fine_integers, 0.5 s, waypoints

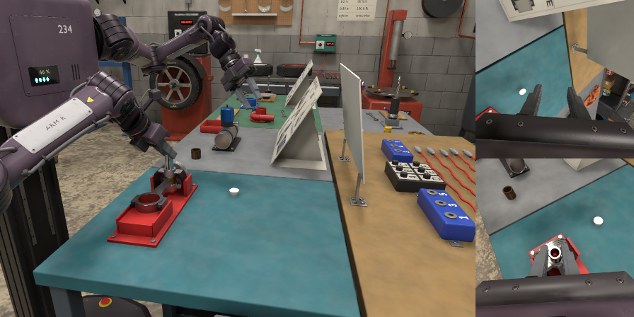R 289 179 130, 13 67 -73, 98 -19 0, 21. L 424 431 242, 63 -23 -74, 74 -9 66, 41. Base. Camera 838 -504 438, -42 84 -35, 89 45 1
28884,17947,12974,-19722,-16257,-7800,2101,42395,43098,24175,18899,15814,4796,4108,0,0,0

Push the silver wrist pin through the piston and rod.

28840,17942,11735,-19715,-16234,-7762,799,42377,43104,24179,18898,15814,4799,4108,-2,-2,1
